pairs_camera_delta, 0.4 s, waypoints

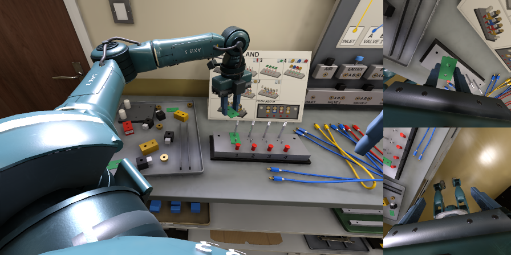R 264 49 173, 0 77 64, 70 46 -55, 110. L 129 -61 545, 10 76 64, 91 -33 26, 33. Base. Head 46 40. Camera 1355, 0 -77 -64

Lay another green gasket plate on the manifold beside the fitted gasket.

R: position x=+0 y=+0 z=+0 | L: position x=+73 y=+2 z=-32 rotation rx=+1.3 ry=+15.6 rz=+19.2 grip=-33 | base forward=+0 left=+0 turn_left=+0.0 | head pan=-0.1 tilt=+0.0
